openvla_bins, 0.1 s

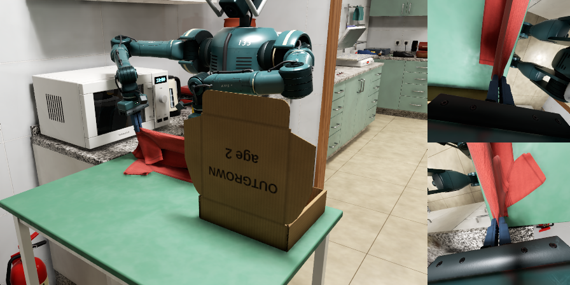R -289 -55 1413, 10 89 45, -58 42 -70, 4. L -19 6 1226, 11 90 43, 59 -41 70, 4. Base. Camera 528, 0 -95 -32

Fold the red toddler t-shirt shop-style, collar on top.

126 133 126 129 128 127 6 125 133 126 129 128 127 6 128 128 128
